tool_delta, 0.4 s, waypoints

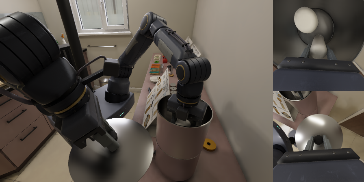R -70 243 201, 35 93 14, 36 0 -93, 31. L 146 375 342, 0 100 0, 81 0 -58, 50. Base. Camera 1445, -3 52 85, 100 5 0

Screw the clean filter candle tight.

R500500500500500500469 L500500499500500605490 B500500500
